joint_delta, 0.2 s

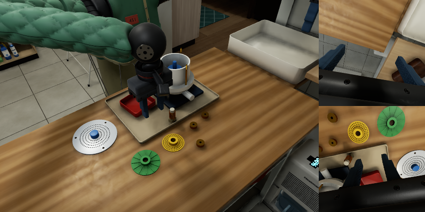R joints -41 122 45 114 -69 80 50, 684 -368 137, 0 0 -100, -9 -100 0, 42. L joints 119 21 -102 71 116 -98 49, 885 55 322, 0 0 -100, 0 100 0, 110. Torso joints 476. Camera 1071 -658 604, -56 46 -69, 67 75 -5

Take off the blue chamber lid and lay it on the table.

R516521525535529506551500 L500499500499500500500500
